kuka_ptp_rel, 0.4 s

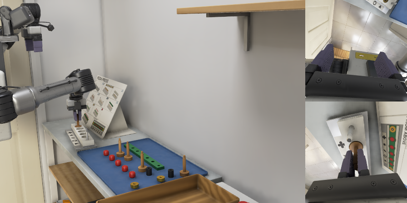R joints 96 -9 -106 70 102 -77 3, 507 155 90, 0 0 -100, 96 -28 0, 11. L joints 132 38 -78 112 138 -109 86, 309 140 468, 0 0 -100, 0 -100 0, 94. Torso joints 292. Base. Camera -292 -1592 596, 58 78 -22, 80 -60 -3

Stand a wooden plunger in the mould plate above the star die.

R: GRIP(28.4)
